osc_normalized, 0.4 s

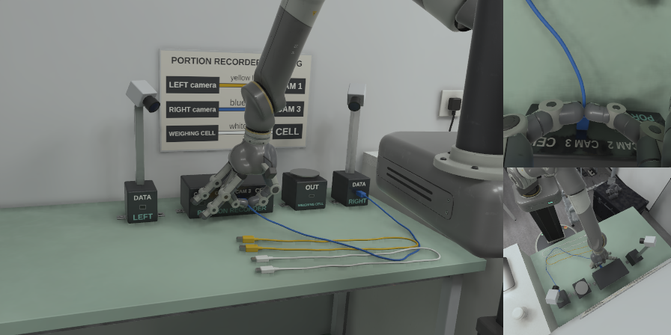R 614 277 837, 21 7 -98, -21 98 2, 0, tips 0 -16 157, 30 114 166, 0 7 160, -30 119 162. Camera -496 476 1225, 95 -18 -25, -17 -98 4

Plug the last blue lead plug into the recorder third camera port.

[-0.042, -0.012, 0.002, 0.000, 0.000, 0.000, 1.00, 0.000, 0.000, 0.000, 0.000, 0.000, 0.000, 0.000, 0.000, 0.000, 0.000, 0.000, 0.000]
